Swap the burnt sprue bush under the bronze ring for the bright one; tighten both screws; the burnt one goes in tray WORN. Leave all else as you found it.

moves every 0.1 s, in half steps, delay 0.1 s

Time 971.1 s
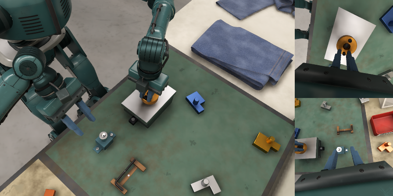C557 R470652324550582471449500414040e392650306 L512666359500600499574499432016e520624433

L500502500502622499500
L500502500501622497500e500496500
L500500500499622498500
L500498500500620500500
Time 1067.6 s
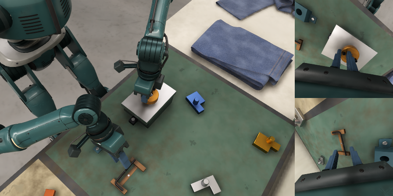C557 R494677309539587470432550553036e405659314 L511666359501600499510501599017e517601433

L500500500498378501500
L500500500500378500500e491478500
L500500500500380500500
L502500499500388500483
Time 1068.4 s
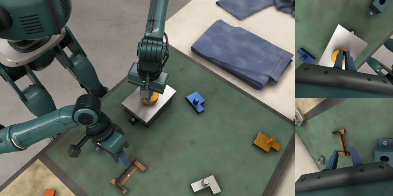C557 R494678309539587470432550553036e405659314 L512666359500600498406501534008e515596433

hold
L498500501500552500500e501502497
L498500501500600500500
L498500501502620499500
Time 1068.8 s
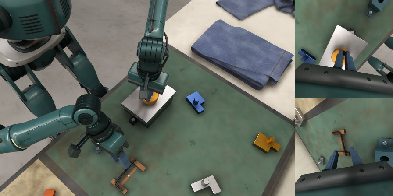C557 R494677309539587470432550553036e405659314 L512666359501600498424501565008e516597433

L500498500502620499500e505516502
L500498500500620500500
L500498500500620500500e506514503
L500498500500620500500
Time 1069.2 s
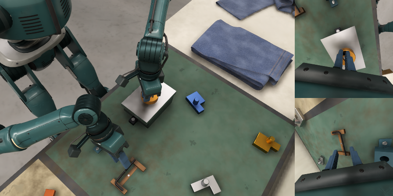C557 R494678309539587470432550553036e405659314 L511666359501600499491501600008e517601434

L500498500500622500500e505512502
L499498498500622500500
L501498497499620498500
L501498497499620498500e502510499
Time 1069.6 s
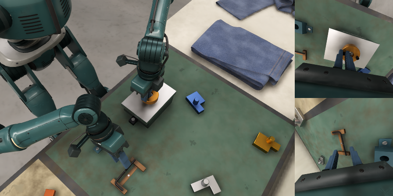C557 R494677309539587470432550553036e405659315 L512666359500600499580500560008e518605434

L501498497499622498500
L498498497499622498500
L498498497500622500500e502508499
L498498497500620500500
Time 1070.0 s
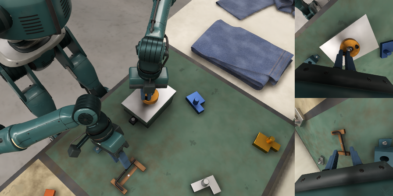C557 R494677309539587470432550553036e405659314 L512666359500600499597499475008e519607434

L498498497499620498500
L498498497499622498500e502510499
L496498497500622500500
L496498497500622500500e500502500
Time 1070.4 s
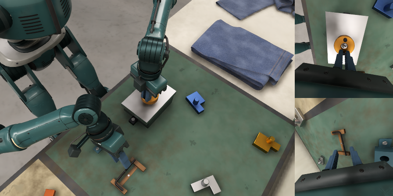C557 R494678309539587470432550553036e405659314 L512666359501600499542499409009e519609434

L499498498500622500500
L502498499499622498500
L501498497499620498500
L501498497499620498500e501502502
